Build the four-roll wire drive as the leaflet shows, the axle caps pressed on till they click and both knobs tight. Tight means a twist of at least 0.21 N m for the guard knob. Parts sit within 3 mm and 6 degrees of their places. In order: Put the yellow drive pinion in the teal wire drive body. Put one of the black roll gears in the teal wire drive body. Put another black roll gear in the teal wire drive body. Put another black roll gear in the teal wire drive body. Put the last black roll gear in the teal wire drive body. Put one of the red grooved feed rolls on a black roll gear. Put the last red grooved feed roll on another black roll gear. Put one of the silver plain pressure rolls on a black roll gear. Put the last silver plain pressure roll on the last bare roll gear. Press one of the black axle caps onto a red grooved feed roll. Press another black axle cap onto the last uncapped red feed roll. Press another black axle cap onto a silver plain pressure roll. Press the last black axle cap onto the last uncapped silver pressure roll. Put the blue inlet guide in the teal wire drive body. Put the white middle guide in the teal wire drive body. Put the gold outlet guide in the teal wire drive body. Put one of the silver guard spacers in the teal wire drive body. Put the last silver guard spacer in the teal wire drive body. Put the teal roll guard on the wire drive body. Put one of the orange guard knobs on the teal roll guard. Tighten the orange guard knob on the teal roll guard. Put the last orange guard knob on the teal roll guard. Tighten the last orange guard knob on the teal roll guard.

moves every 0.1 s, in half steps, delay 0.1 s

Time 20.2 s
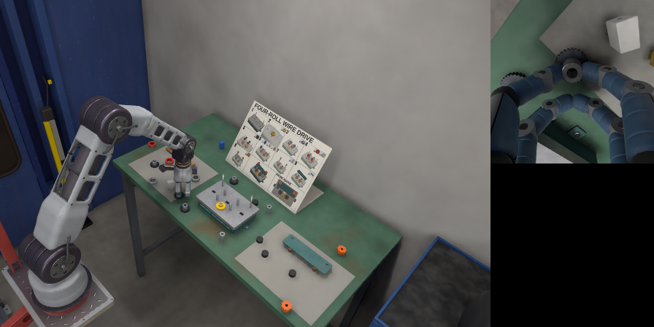C540 R465781530500600500494500600014t518485646i518515647m482506643r482494643e420658473

R506460499500492500500
R520442494500472500500
R538440489500448500500
R547446487502432501500
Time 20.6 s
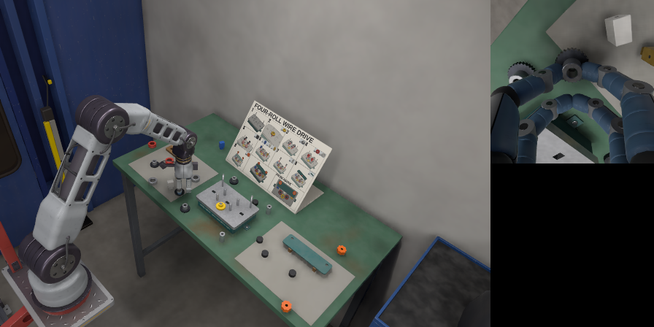C540 R466774529500600500485500599014t518485646i518515647m482506643r482494643e419656470

R548458489502424501500
R547470487500420500500
R544476488500420500500
R543478490501420498500
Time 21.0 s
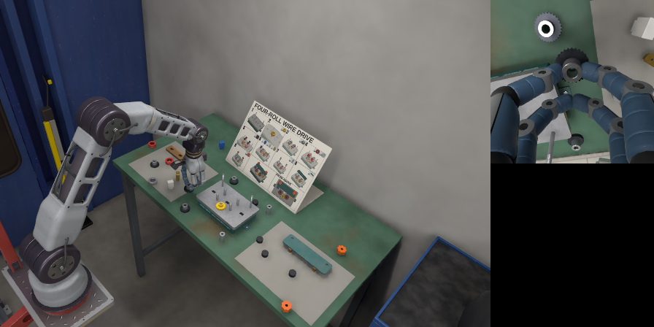C540 R476765526499600500438499578014t518485646i518515647m482506643r482494643e421655466

R543480490501420498500
R541480489499420497500
R544482488498420499500
R545480486500420500500
